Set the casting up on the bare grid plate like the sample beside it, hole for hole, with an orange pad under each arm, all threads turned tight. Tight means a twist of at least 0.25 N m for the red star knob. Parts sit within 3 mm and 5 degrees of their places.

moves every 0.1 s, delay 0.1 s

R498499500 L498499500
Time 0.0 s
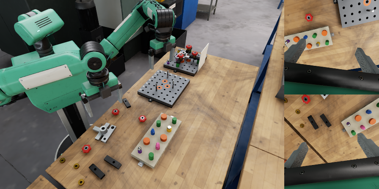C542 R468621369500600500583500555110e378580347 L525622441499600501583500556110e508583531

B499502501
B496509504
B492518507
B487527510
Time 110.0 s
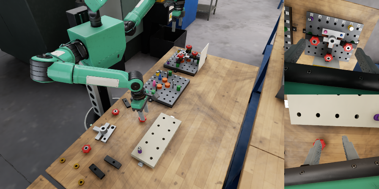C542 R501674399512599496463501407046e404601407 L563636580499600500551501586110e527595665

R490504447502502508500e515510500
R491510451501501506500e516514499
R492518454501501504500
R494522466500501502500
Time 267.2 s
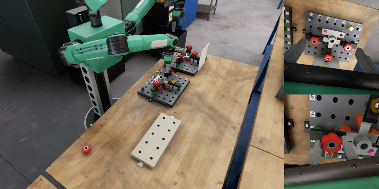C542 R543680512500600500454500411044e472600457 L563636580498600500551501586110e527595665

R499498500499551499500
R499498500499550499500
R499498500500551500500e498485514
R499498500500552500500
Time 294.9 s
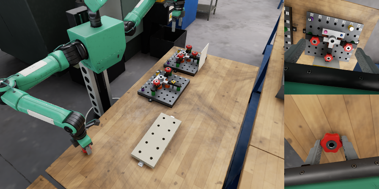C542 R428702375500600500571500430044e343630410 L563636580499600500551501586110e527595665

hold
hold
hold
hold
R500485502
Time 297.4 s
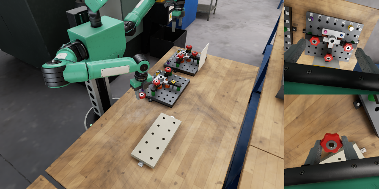C542 R503672443499600500579501562044e418605409 L563636580499600500551501586110e527595665

R538499538501476499500e548503520
R538499538501476499500e547503523
R538499538500475499500
R538499538500476500500
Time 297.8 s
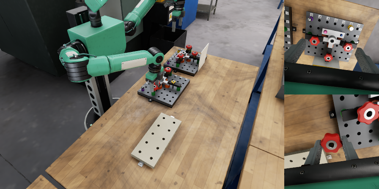C542 R521672459499600500550500586044e439607418 L563636580499600500551501586110e527595665

R538499538500479500500
R538499538500483499500
R538499538500487499500e539505537
R535501535500491499500
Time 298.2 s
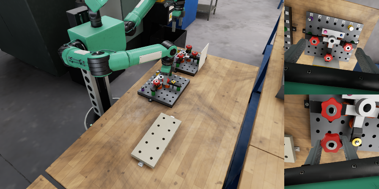C542 R540672475499600500525500597044e458610432 L563636580499600500551501586110e527595665

R529504530500495499500
R518509519500498499500
R507511507
R501507500
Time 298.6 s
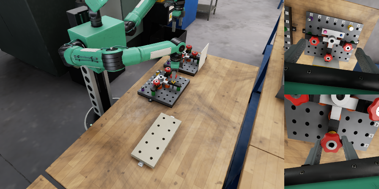C542 R549676484499600500520501598044e467613441 L563637580498600500551501586110e527595665

hold
R498499500
hold
hold
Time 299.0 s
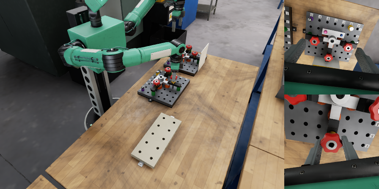C542 R549677484500600500520500598044e467613441 L563636580498600500551501586110e527595665

hold
hold
R497498499
hold
hold
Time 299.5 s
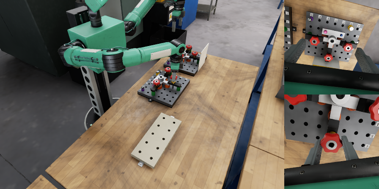C542 R549677484500600500521500598044e467613441 L563636580498600500551501586110e527595665

hold
R499502500
R499504501
R499504500
R499503500
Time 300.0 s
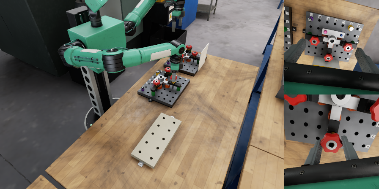C542 R549678484499600500521500598044e467614441 L563636580498600500551501586110e527595665

R499503500
R498502500500503499500
R498501499500523499500
R498500499500544500500
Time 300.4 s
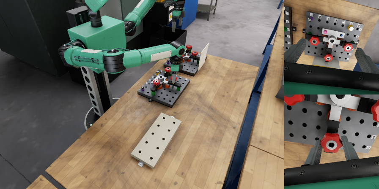C542 R549680484500600500527500596044e467614441 L563637580498600500551501586110e527595665

R498500499500553500500e500491505
R498500499500555500500
R498500499500555500500
R498500499500555499500
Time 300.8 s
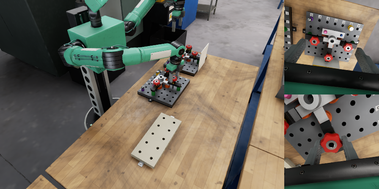C542 R549680484500600500588500548044e467610443 L563636580499600500551501586110e527595665

R498500500500555500500
R498500500500555500500e500488507
R498500500500555499500
R498500500500555500500
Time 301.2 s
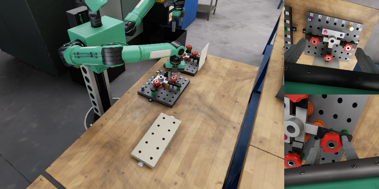C542 R549680484500600500594500467044e466605445 L563636580499600500551501586110e527595665

R498500500500555500500
R498499500500555500500
R498499500500556500500e501487511
R499499500500555500500
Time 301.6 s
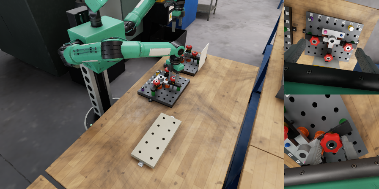C542 R549680484500600500539500408044e466600448 L563636580498600500551501586110e527595665

R499499500500555500500
R499499500500555500500
R499499500500554500500
R499499500500555500500e502486516
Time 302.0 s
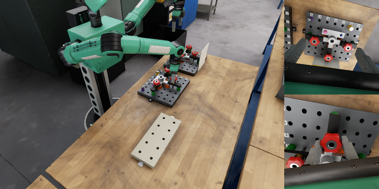C542 R549680484500600500457500410044e466594452 L563636580499600500551501586110e527595665

R499499500500555500500e502491512
R499499499500555500500e502498506
R499499499500555500500e502503501
R499499499500554500500e502502502
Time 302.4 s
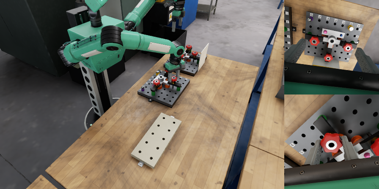C542 R549680484500600500404500472044e466591455 L563636580498600500551501586110e527595665

R499499499500554500500e502502502
R499499499500553500500
R499499499500544500500
R499499499500532500500
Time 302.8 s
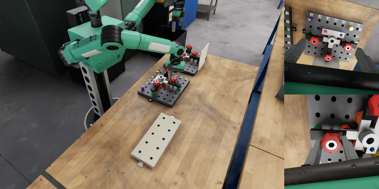C542 R549680484500600500413500549044e466589458 L563636580499600500551501586110e527595665

R499499499500517500500
hold
hold
hold
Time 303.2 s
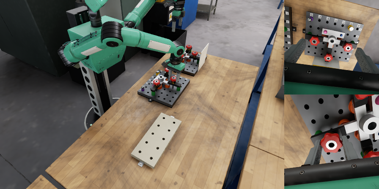C542 R549680484500600500426500567044e466588459 L563636580499600500551501586110e527595665

R498499499500500500511
R497498499500496500500
R497498499500477500500
R498499500500456500500
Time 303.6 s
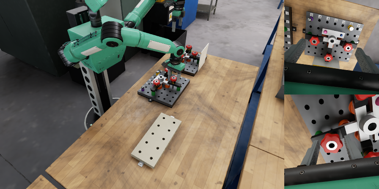C542 R549680484500600500421500561055e466589458 L563636580498600500551501586110e527595665

R499500500500447500500
R499499500500446500500
R498499500500445500500
R498499500500445499500
